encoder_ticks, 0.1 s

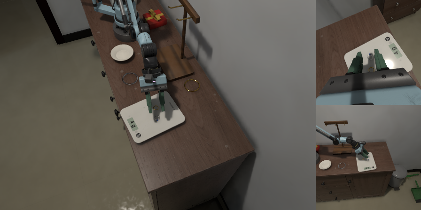R joints -42 32 134 -7 51 -168, 421 348 83, 54 35 -77, 54 -84 0, 36. Camera 855 573 853, -49 -25 -84, -41 91 -3
1572,2411,3578,1965,2625,131,36

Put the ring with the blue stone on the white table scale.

1572,2331,3467,1980,2697,128,36
